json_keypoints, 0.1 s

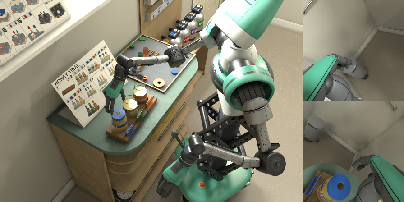R 577 56 1008, 1 0 -100, 59 80 1, 88, tips 14 -5 124, 24 98 125, 6 98 125, -10 40 66, -21 39 59. L 350 455 970, -1 1 -100, -82 -57 0, 96, tips 15 12 123, 21 -106 124, 4 -106 125, -12 -107 122, -28 -104 102. Base. Camera 448 1001 2083, -3 -67 -74, -100 5 -1
{"right": {"points": [576.1, 56.0, 1128.3, 545.1, 12.8, 1007.8, 609.5, 100.0, 1008.8], "thumb": [14.4, -5.1, 123.9], "index": [24.0, 98.1, 125.1], "middle": [6.1, 98.5, 125.3], "ring": [-9.6, 40.2, 65.8], "little": [-21.3, 38.6, 59.1]}, "left": {"points": [351.1, 453.0, 1089.7, 302.8, 421.5, 969.5, 398.0, 487.8, 969.9], "thumb": [15.1, 12.0, 123.1], "index": [21.1, -105.7, 124.2], "middle": [4.0, -106.2, 125.3], "ring": [-12.5, -106.9, 121.5], "little": [-28.1, -104.4, 102.2]}, "base": [0.0, 0.0, 0.000]}

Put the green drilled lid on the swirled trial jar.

{"right": {"points": [573.0, 57.1, 1129.8, 544.3, 17.5, 1007.5, 606.6, 106.6, 1012.4], "thumb": [14.1, -5.4, 123.9], "middle": [6.1, 98.3, 125.3], "ring": [-9.6, 40.3, 65.8], "little": [-21.1, 38.6, 58.9]}, "left": {"points": [351.0, 452.7, 1089.7, 302.7, 421.3, 969.5, 398.0, 487.5, 969.9]}, "base": [0.1, 0.0, 0.000]}
